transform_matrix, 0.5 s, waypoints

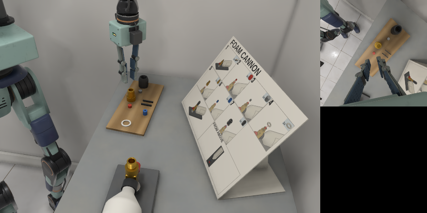R 361 333 146, -1 -1 -100, 11 99 -1, 24. Camera 951 -175 620, -52 59 -61, 73 68 4
matrix: -0.994 0.113 -0.009 0.361 0.113 0.994 -0.009 0.333 0.008 -0.010 -1.000 0.146; gripper: 0.024

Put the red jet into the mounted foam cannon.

matrix: -0.988 0.157 -0.001 0.364 0.157 0.988 0.003 0.334 0.001 0.003 -1.000 0.085
